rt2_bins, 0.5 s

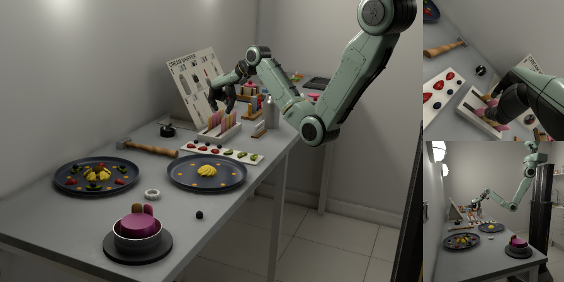R 616 -270 133, 6 -21 -98, 99 -8 8, 15, tips 20 32 149, 21 80 150, 8 52 89, -13 48 79. Base. Camera 35 1364 672, 33 -87 -36, -93 -37 3

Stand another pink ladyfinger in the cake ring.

0 129 113 115 130 129 117 222 128 128 128 128 128 128 128 128 128 128 128 128 128 128 128
